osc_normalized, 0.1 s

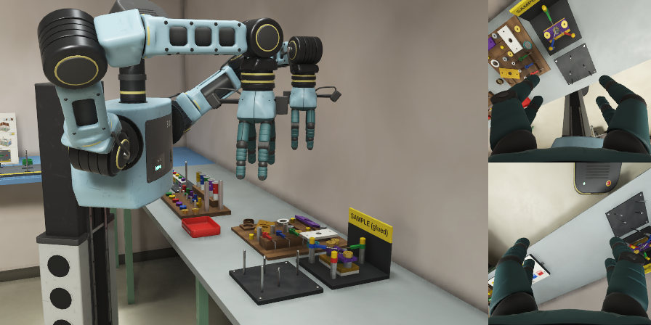R 389 -272 381, 0 0 -100, 0 100 0, 112, tips 19 -66 131, 19 66 131, -19 66 131, -19 -66 131. L 452 95 368, 0 0 -100, 7 -100 0, 85, tips 19 50 131, 19 -51 131, -19 -51 131, -19 51 131. Base. Camera 509 -1156 566, -16 97 -20, 99 16 1

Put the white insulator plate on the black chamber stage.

[0.000, 0.002, 0.001, 0.000, 0.000, 0.000, -1.00, 0.000, 0.000, 0.000, 0.000, 0.000, 0.000, 0.000, 0.000, 0.000, 0.000, 0.000, 0.000, 0.020, 0.123, -0.089, 0.000, -0.002, 0.050, -0.20, 0.000, 0.000, 0.000, 0.000, 0.007, 0.000, 0.000, 0.007, 0.000, 0.000, -0.007, 0.000, 0.000, 0.000, 0.000]
